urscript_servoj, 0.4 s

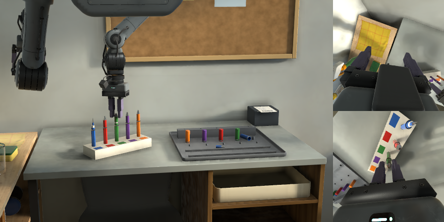R joints 83 -7 -133 88 -48 -6 -153, 346 31 147, 0 1 -100, 36 93 0, 22. L joints -2 8 9 122 4 -96 -2, 466 368 326, 40 19 -90, 17 -98 -13, 94. Torso joints 696. Base. Camera -1459 81 579, 96 -13 -23, -14 -99 0
servoj([1.4427, -0.1281, -2.3170, 1.5436, -0.8327, -0.1066, -2.6647]) # right
rq_move(196) # right
servoj([-0.0345, 0.1410, 0.1547, 2.1319, 0.0654, -1.6814, -0.0359]) # left
rq_move(0) # left
set_torso([0.696])
set_base([0.000, 0.000, 0.0000])

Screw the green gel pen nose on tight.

servoj([1.3901, -0.1217, -2.3038, 1.4968, -0.8482, -0.1278, -2.7281]) # right
servoj([-0.0342, 0.1398, 0.1557, 2.1322, 0.0653, -1.6816, -0.0373]) # left
